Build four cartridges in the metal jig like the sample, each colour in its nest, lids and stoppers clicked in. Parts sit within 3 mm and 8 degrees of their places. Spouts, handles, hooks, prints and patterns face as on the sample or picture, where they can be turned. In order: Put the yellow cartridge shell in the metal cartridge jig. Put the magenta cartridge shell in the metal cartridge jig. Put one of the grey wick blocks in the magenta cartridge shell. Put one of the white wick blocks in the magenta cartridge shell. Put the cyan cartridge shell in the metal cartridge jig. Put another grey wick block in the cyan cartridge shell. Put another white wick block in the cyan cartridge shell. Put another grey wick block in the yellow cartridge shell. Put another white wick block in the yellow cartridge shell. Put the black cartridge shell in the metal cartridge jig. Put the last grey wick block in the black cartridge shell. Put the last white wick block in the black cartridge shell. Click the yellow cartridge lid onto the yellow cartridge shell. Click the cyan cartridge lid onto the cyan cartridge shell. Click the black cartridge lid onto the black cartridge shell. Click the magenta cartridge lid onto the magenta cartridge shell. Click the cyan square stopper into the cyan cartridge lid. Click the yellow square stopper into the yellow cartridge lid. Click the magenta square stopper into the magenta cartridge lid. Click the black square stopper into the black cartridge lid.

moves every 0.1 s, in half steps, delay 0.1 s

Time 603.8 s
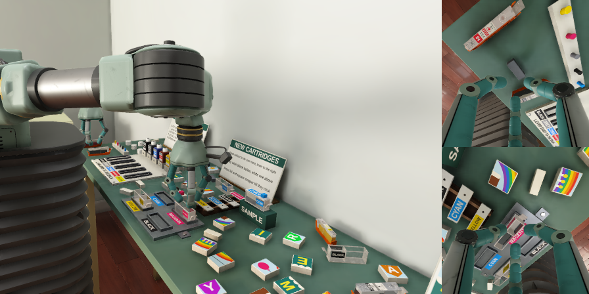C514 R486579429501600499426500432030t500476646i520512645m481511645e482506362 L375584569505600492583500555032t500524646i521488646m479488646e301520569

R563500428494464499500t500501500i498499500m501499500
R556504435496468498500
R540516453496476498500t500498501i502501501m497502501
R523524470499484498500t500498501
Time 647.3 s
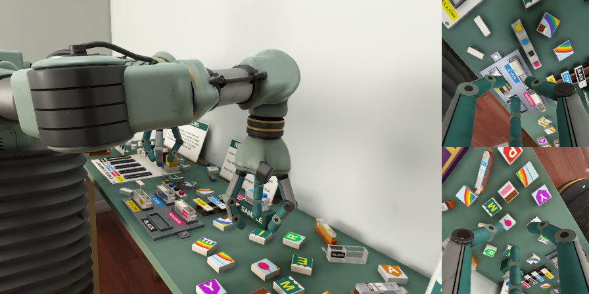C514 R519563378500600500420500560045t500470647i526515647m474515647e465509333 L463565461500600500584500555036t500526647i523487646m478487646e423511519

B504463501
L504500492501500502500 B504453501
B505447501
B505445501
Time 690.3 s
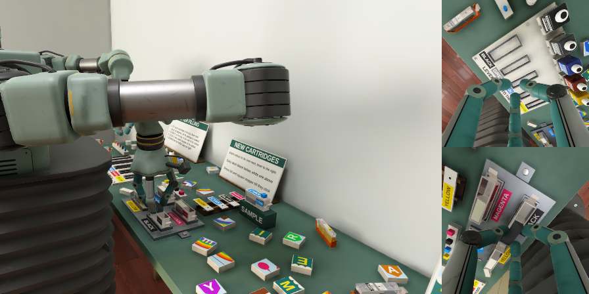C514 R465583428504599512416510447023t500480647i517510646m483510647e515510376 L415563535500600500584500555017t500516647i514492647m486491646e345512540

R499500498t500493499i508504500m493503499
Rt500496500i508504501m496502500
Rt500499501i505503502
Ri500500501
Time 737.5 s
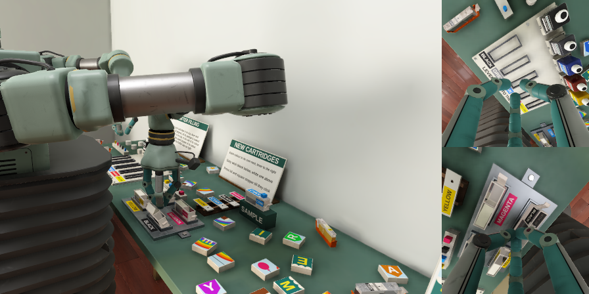C514 R468582430499600500417499444000t500493646i508504646m494505646e514506379 L415564535500600500584500555017t500516647i514492647m486491646e345512540

R496476495502506499500t500499500i499500501m498500501
R498484497500512500500t500490500i506504501m491504501
R498492497500520500500t500482500i513508500m484508501
R496498495500526500500t500477500i520511500m479512500
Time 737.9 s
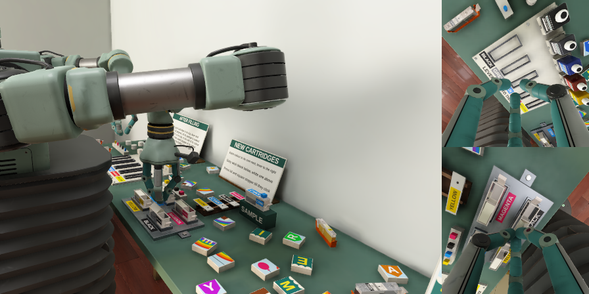C514 R468578430500600500415500447003t500490646i509504647m492505646e514504379 L415563535500600500584500555017t500516647i514492647m486491646e345512540

R494498495500530500500t500478500i521512500m479512500
R494498495500530500500i514509500m486508500
R494498495500530500500t500493500
R495500494500530500500t500499500i502502500m498501500
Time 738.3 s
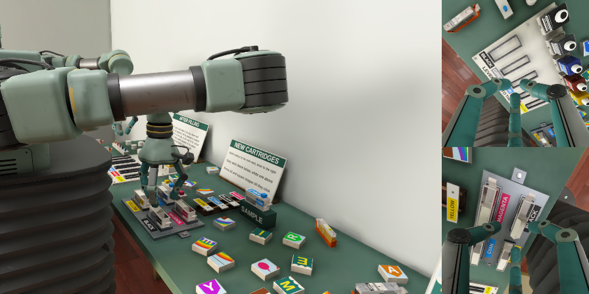C514 R467578430500600500407500463054t500464646i530517647m470518647e514505379 L415563535500600500584500555017t500516647i514492647m486491646e345512540

R495500494500530500500
R495498494500530500500
R494498495500530500500
R494498495500530500500t500501500m501499500
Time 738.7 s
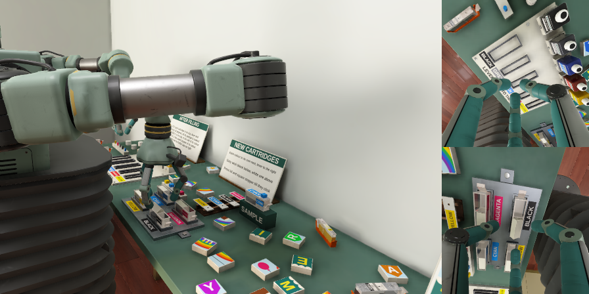C514 R466578429500600500402500481058t500463646i532518647m468519647e514507379 L415563535500600500584500555017t500516647i514492647m486491646e345512540

R494498495500530500500
R495498494500530500500
R495498494500530500500e500502500
R495498494502530499500
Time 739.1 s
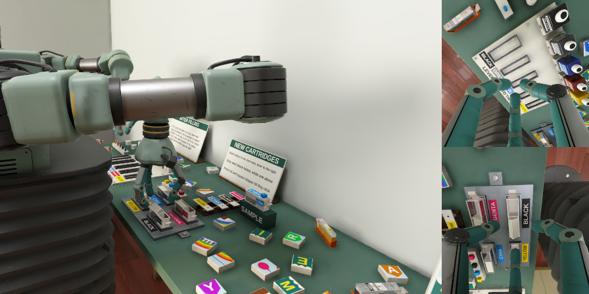C514 R465578428500600500400500499057t500464646i532518647m468518647e514509379 L415563535500600500584500555017t500516647i514492647m486491646e345512540

R494498495502528499500
R494500495500528500500
R495500496500530500500
R495498494500530500500
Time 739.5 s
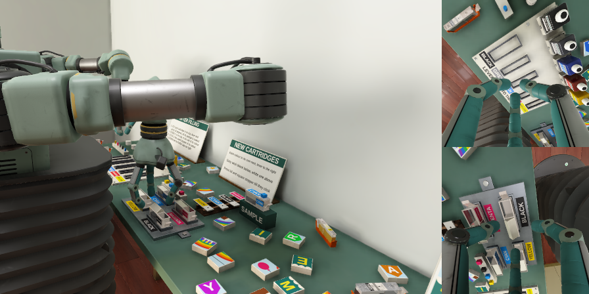C514 R464578428500600500402500518057t500464646i532518647m468518647e514510379 L415563535500600500584500555017t500516647i514492647m486491646e345512540

R495498494500530500500
R495498494500528500500
R496498495500526500500
R495498496500520500500
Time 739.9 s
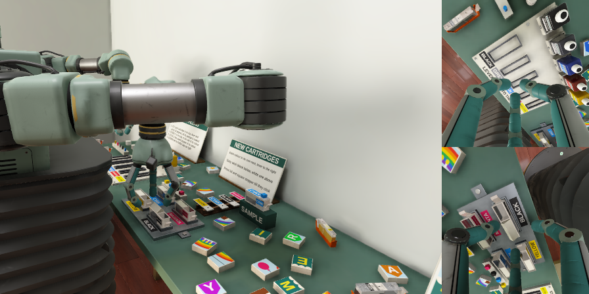C514 R464579427500600500407500538057t500464646i532518647m468518647e514512379 L415563535500600500584500555017t500516647i514492647m486491646e345512540

R498498497500512500500
R498500497
hold
hold
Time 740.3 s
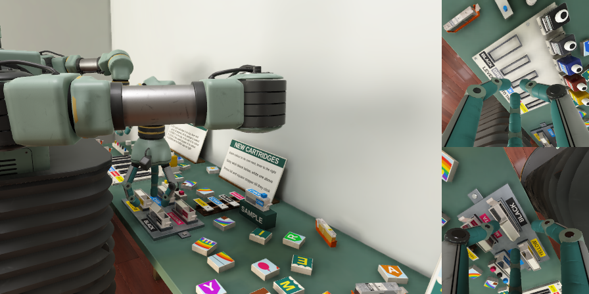C514 R463579427500600500411500545057t500464646i532518647m468518647e514513379 L415563535500600500584500555017t500516647i514492647m486491646e345512540

hold
R499506496
R499512496
R499518496500498500500
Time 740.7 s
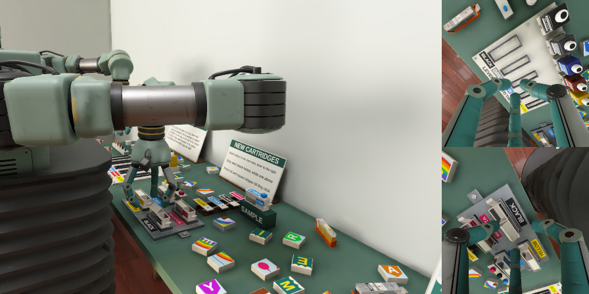C514 R463579427500600500410500545057t500464646i532518647m468518647e514513379 L415563535500600500584500555017t500516647i514492647m486491646e345512540

R498518497
R498514497
hold
hold
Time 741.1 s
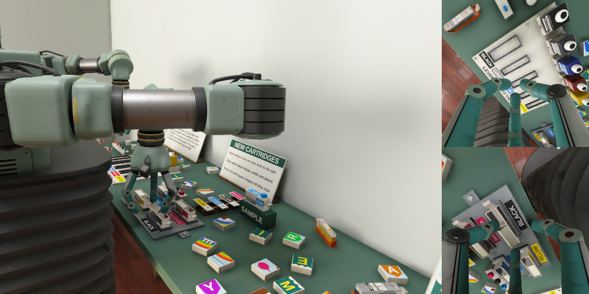C514 R463583427500600500410500544057t500464646i532518647m468518647e514516380 L415563535500600500584500555017t500516647i514492647m486491646e345512540

hold
Rt500504500i496497500m504497500
hold
Rt500504500i496497500m504498500
Ri496498499m504498499
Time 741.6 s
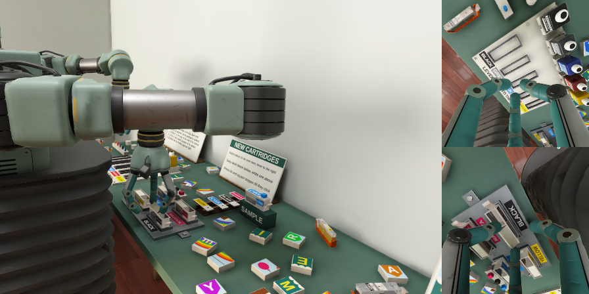C514 R463583427500600500410500544049t500467646i529516647m472516647e514516380 L415563535500600500584500555017t500516647i514492647m486491646e345512540

Rt500503500i496498499m505498499
Rt500504499i496498499m505497499
R500496497
R502492499t500504499i498499500
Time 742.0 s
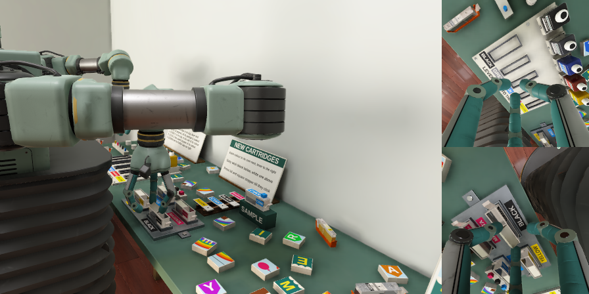C514 R463583427500600500410500544044t500469646i525514646m474516646e514516380 L415563535500600500584500555017t500516647i514492647m486491646e345512540

R502490499m503496499
hold
Rt500502500m502496499
Rt500501500i501501500
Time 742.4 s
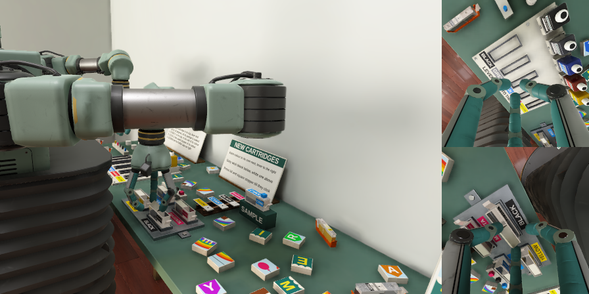C514 R463582427500600500410500544043t500469646i523513646m474516647e515515379 L415563535500600500584500555017t500516647i514492647m486491646e345512540

Rm501497500
Ri502501501
Rm501498500
R499502498m501498499
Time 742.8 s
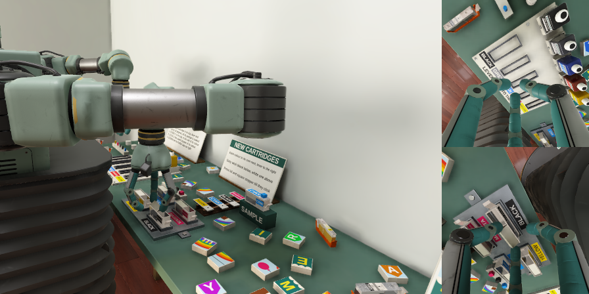C514 R463582427500600500410500544044t500469647i525514646m473516647e515515379 L415563535500600500584500555017t500516647i514492647m486491646e345512540

R499506498501500502500t500501500i501501500
R499506496504500502500
R499504496505500504500
R499502496508500504500m501499500
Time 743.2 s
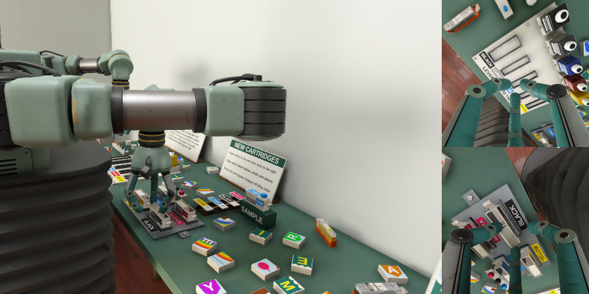C514 R463583427499600501410499544046t500469647i526515646m473516647e515516379 L415564535500600500584500555017t500516647i514492647m486491646e345512540

R500502497509500506500
R502502496509500506500
R502502496509500506500
R499502496508500507500
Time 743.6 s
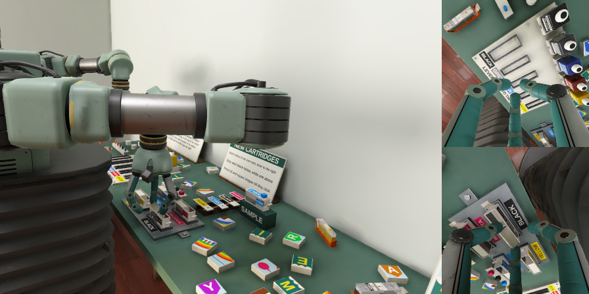C514 R463583427496600507410493544046t500469647i526515646m473517647e516519373 L415563535500600500584500555017t500516647i514492647m486491646e345512540

R499504496506500505500
hold
R499502498
hold
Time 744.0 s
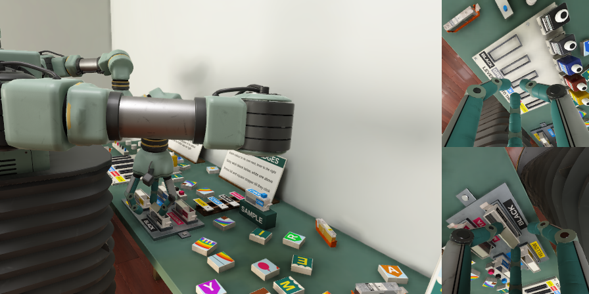C514 R463583426494599510410490543046t500470646i526515646m472517647e516520371 L415563535500600500584500555017t500516647i514492647m486491646e345512540

hold
Rt500504499i495497498m508494497
Rt500505499i494496498m509493497
R499502498501500502500
R500502497504500502500t500505498i496498499
R500504497506500505500t500506498i497498499m509493497
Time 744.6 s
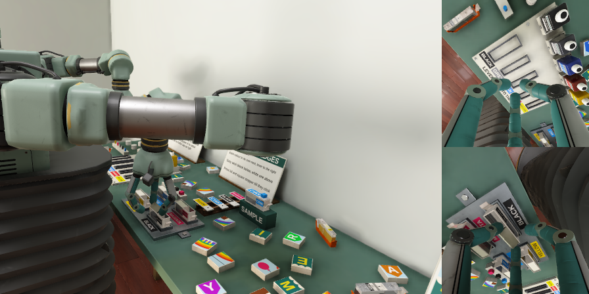C514 R463583427494599510411490543040t500470646i521512645m474516647e516520370 L415563535500600500584500555017t500516647i514492647m486491646e345512540

R500504497508500507500
R500504497508500507500
R499506498509498506500
R499506498509498506500m508491497
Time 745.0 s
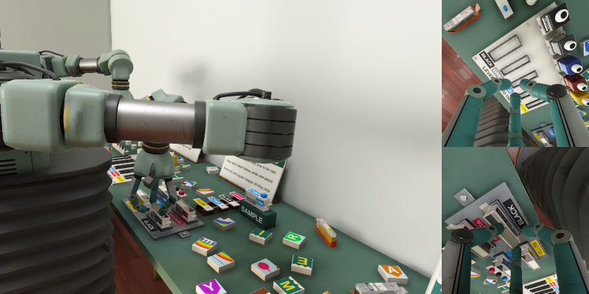C514 R464584426491599513411486543038t500471645i518510644m475517647e516522367 L415563535500600500584500555017t500516647i514492647m486491646e345512540

R499506498508498507500i499500499m509490496
R499508498508500507500
R499508498508500507500
R499510498508500507500
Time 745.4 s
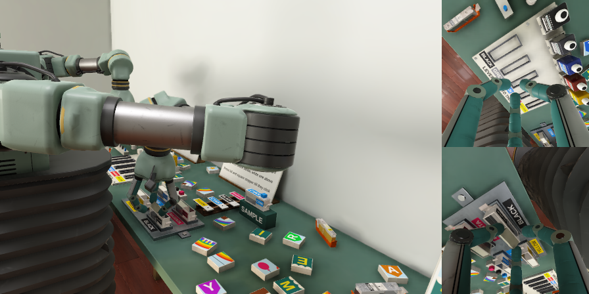C514 R464584426488598518411481543037t500472645i517510643m474517647e516524362 L415563535500600500584500555017t500516647i514492647m486491646e345512540

R499510498508498507500
R497510500506498505500
hold
hold
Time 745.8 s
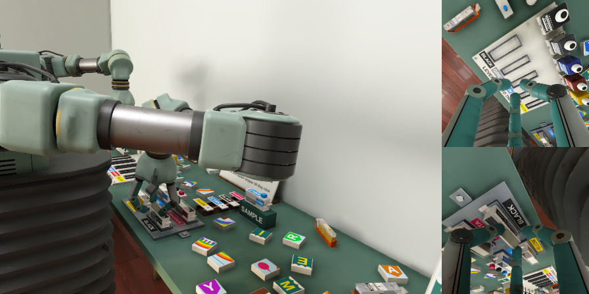C514 R464584426486597522412478541037t500472644i517510643m474518647e516525358 L415563535500600500584500555017t500516647i514492647m486491646e345512540

R496506501
R496502501m508488496
R496500501
R496498501500500503500t500503500m507492497
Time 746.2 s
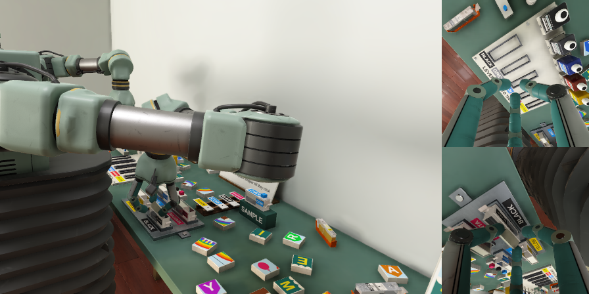C514 R464584426486596522412478541037t500472645i517510643m474518647e516525358 L415563535500600500584500555017t500516647i514492647m486491646e345512540

R498498501497500500500t500502500m502498499
R498498501496500498500t500500499i501500500m499502500
R497498500495498496500t500499499i502501500m498502500
R496496501492498496500t500497499i503502500m497502500
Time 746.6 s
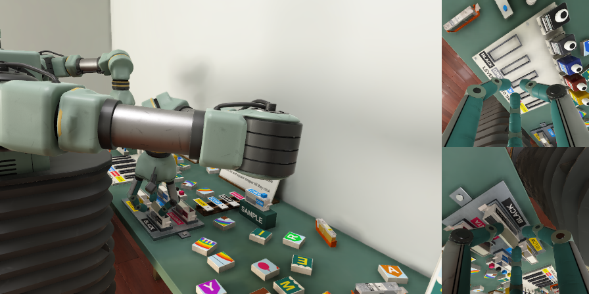C514 R464583426487597521412479542038t500471645i517510643m474518647e516525360 L415563535500600500584500555017t500516647i514492647m486491646e345512540

R496494501487500492500t500497500i504502500m497502500
R496494501483500488500
R496496501480500487500i504502501e496464565
R496496501479500486500t500499501i506504502m499499500
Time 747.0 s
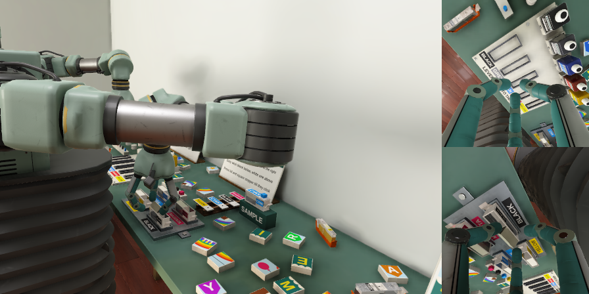C514 R463583426491599514411486543045t500468645i521512643m471520647e516522367 L415563535500600500584500555017t500516647i514492647m486491646e345512540

R497496500482500489500t500498502i507504503
R497496500486500491500t500498502i507504503m499498500
R500498500492500493500t500498501
Ri503502501
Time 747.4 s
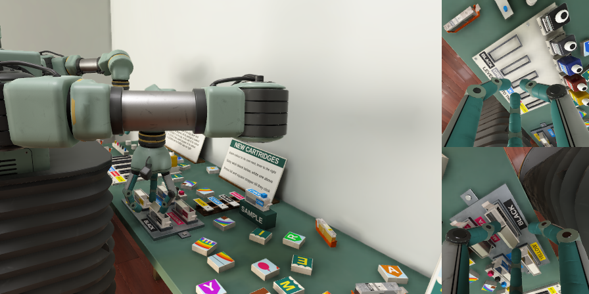C514 R463582427498600502410498544052t500466646i528516646m470519647e515516378 L415564535500600500584500555017t500516647i514492647m486491646e345512540

R500498497t500499500
R500498497500500500500
hold
R499498498
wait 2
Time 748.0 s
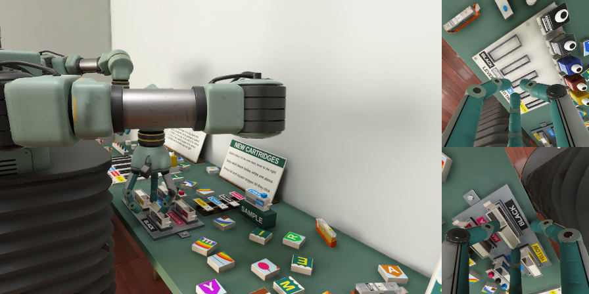C514 R463583427500600500410500544055t500464647i531518647m469519647e515515379 L415563535500600500584500555017t500516647i514492647m486491646e345512540

hold
R499500498
R499502498
R497502500
hold
R499500498
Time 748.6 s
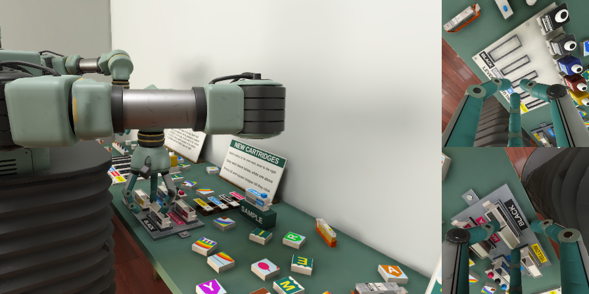C514 R463583427500600500410500544055t500464647i531518647m469519647e514516380 L415563535500600500584500555017t500516647i514492647m486491646e345512540

hold
Rt500505500i496498500m504497500
hold
Rt500501500i499499500m501499500
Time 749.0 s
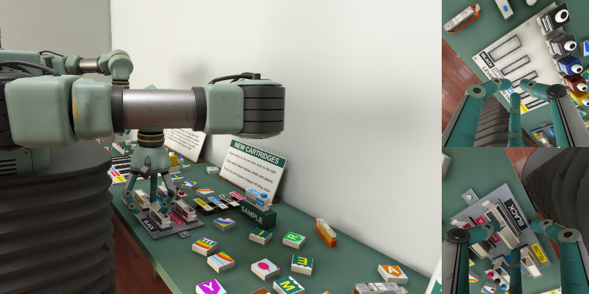C514 R463583427500600500410500544054t500465647i530518647m470518647e514516380 L415563535500600500584500555017t500516647i514492647m486491646e345512540

Rt500503499i495497498m505497498
R499496498
R499490498t500504499i496497499
R500488497
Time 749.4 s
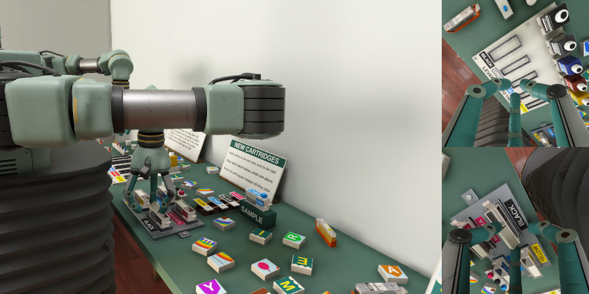C514 R463583427500600500410500544045t500468646i525515645m474516646e514516380 L415563535500600500584500555017t500516647i514492647m486491646e345512540

hold
Ri499500500m502497500
hold
R499498498i499500500
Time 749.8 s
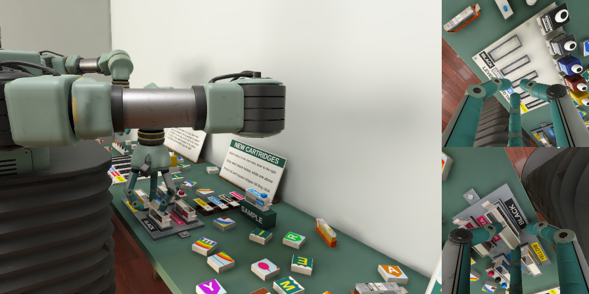C514 R463582427500600500410500544043t500469646i523513645m474516646e514515380 L415563535500600500584500555017t500516647i514492647m486491646e345512540

hold
R499500498498500501500t500505499i497498499m506494498
R500504500497502500500i497498499
R500506500494504499500
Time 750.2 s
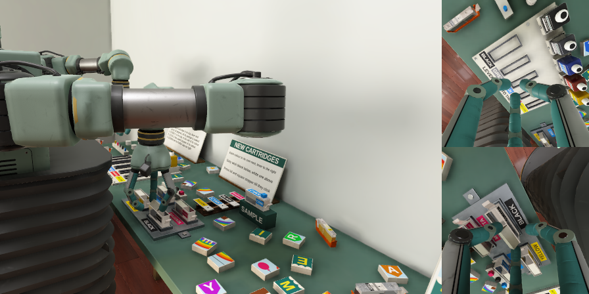C514 R463582427500600500410500544042t500469646i522513645m474516646e514515380 L415563535500600500584500555017t500516647i514492647m486491646e345512540

R500506500t500504499i500500501m503496498
Rt500503499i502501501m502496499
Rt500502500i503502501m501496500
Rm500497500
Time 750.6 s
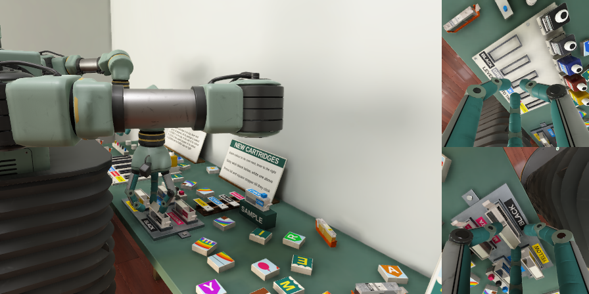C514 R463583427500600497411501545040t500469646i521512645m475516646e514516381 L415564535500600500584500555017t500516647i514492647m486491646e345512540

Rt500506499i498499499m505494498
Rt500512496i490494496m512491495
Rt500517494i484491492m518487491
hold
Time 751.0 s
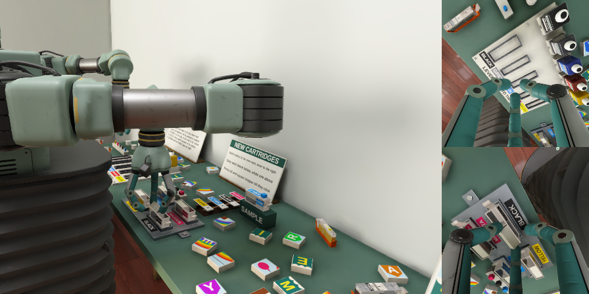C514 R463583427500600498411501545039t500469646i520512644m475516646e514516381 L415563535500600500584500555017t500516647i514492647m486491646e345512540

R500498497498500504500t500516494i492495496m517484491
R502496499494498512500i497498500
R503496500487498522500t500515495m515482492
R504496502482500529500
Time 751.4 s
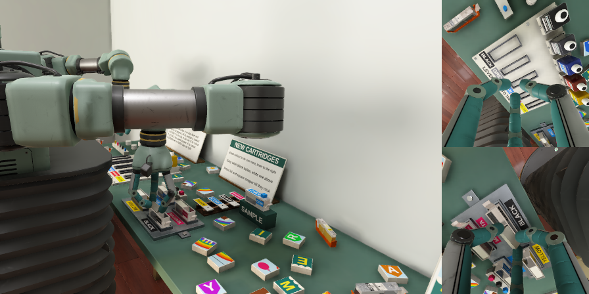C514 R463583427498600496411500545027t500471646i507504638m478518646e514516381 L415563535500600500584500555017t500516647i514492647m486491646e345512540

R504496502478500531500
R504496502478500531500
R504496502480500533500
R504496502480500533500m514481491
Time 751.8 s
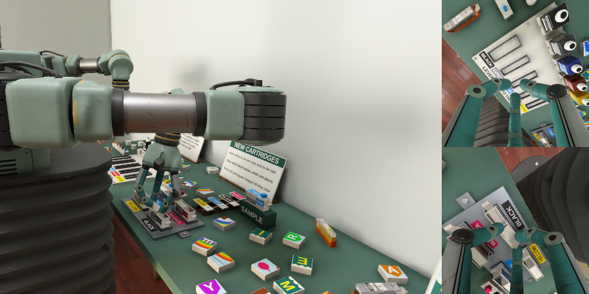C514 R464583428480597484412489546027t500471646i507504639m478517646e515518379 L415563535500600500584500555017t500516647i514492647m486491646e345512540

R504496502480500533500
R504496502480500533500
R504496502485500526500
R502496499491500514500
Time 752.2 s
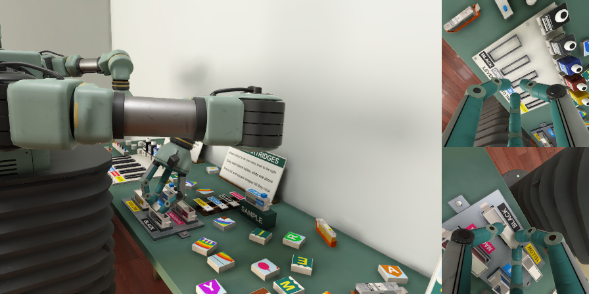C514 R465582428458586470416476549027t500471646i507504639m477516646e514522381 L415563535500600500584500555017t500516647i514492647m486491646e345512540

hold
Rm514481491
hold
hold
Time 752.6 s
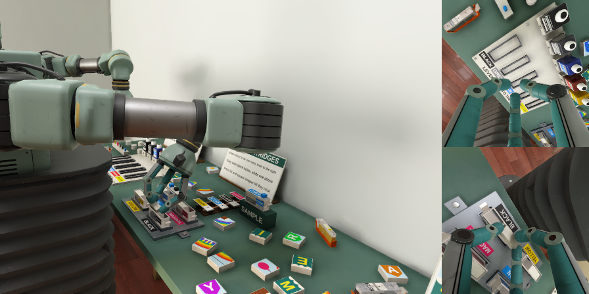C514 R465581428455583468417474550027t500471646i507504639m477516646e514522381 L415563535500600500584500555017t500516647i514492647m486491646e345512540

R503498498496502511500
R506498501490504520500
R507500502484504529500
R507500502481502532500m513480491
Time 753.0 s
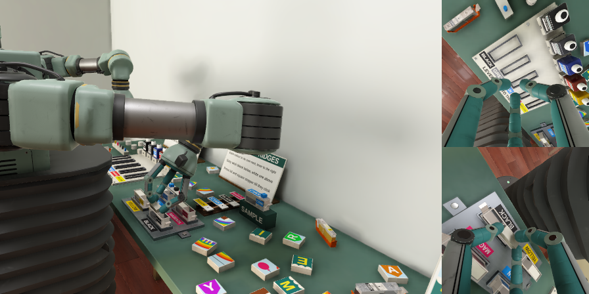C514 R465581428450580466419471551027t500471646i507504639m477516646e514523381 L415563535500600500584500555017t500516647i514492647m486491646e345512540

R506502501481502532500
R506502501483500528500
R503502500487500520500
R502502499492500513500
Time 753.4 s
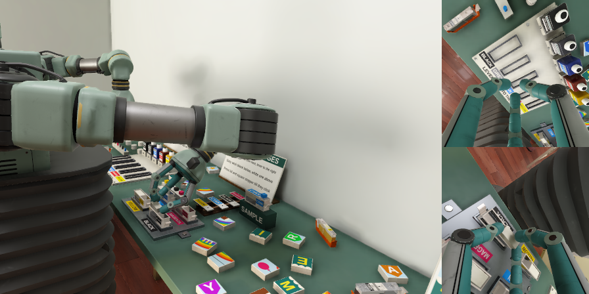C514 R466581429436565459426463556028t500471646i507504639m476516646e513527385 L415564535500600500584500555017t500516647i514492647m486491646e345512540

hold
R500502497500500503500
hold
hold
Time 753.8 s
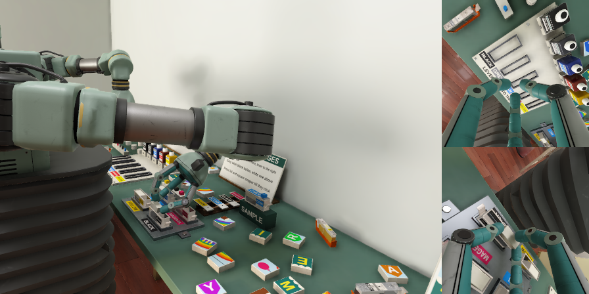C514 R466581429432559456428461558027t500471646i507504639m476516646e512528387 L415563535500600500584500555017t500516647i514492647m486491646e345512540

hold
Rt501512496i504502502m509482494
R498500497t500508497m508492496
Rt500503499i501501500m502496499
Rt500499500i498499499m500500499
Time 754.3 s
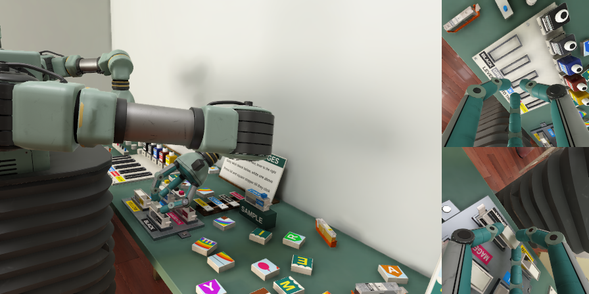C514 R466581429432559456428461558030t500471646i509505640m476516647e512528387 L415563535500600500584500555017t500516647i514492647m486491646e345512540

Rt500497500i499500499m499500500
Rt500496500i501501500m498501500
Rt500495500i503502500m497501500
Rt500494501i514508504m495501500
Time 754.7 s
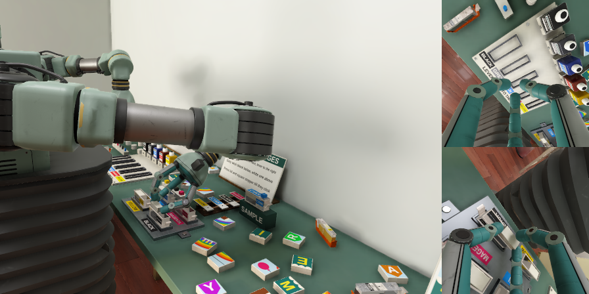C514 R466581429432559456428461558032t500469646i509505640m474518647e512528387 L415563535500600500584500555017t500516647i514492647m486491646e345512540

Rt500493501i516509505m497500500
Rt500493501i515509505m499499500
Rt500493501i510506503
Rt500492501i508504502m499500500
